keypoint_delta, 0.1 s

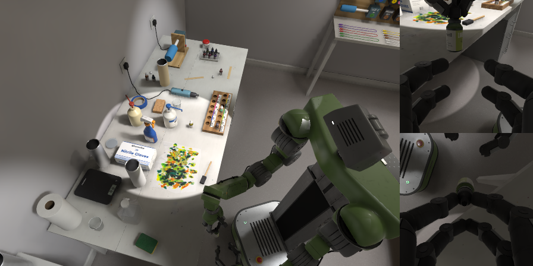R 76 1212 313, 7 97 -23, -77 -9 -63, 10, tips 18 -15 145, 18 12 145, -18 3 146, -18 -6 145. L 129 1271 225, -26 26 93, 96 0 27, 40, tips 19 27 147, 18 -28 147, -18 -28 146, -18 28 146. Base. Camera 1328, 1 82 58, 100 -1 0

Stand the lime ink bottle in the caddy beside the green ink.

R463495541489501498507502508t500528484i498460473m500459468r500539470 L503496487505499502496499500t500500500i500499500m500500500r500500500 B500500500
